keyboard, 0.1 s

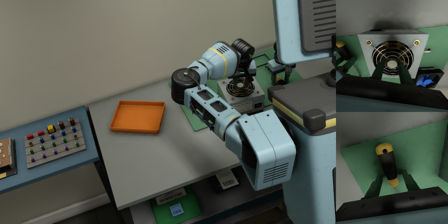R 353 1208 1308, 1 100 0, -95 1 -32, 55. L 164 1115 1210, 1 98 18, -100 1 0, 36. Base. Camera 1235, -9 71 69, 99 13 0

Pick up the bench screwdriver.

R> x40
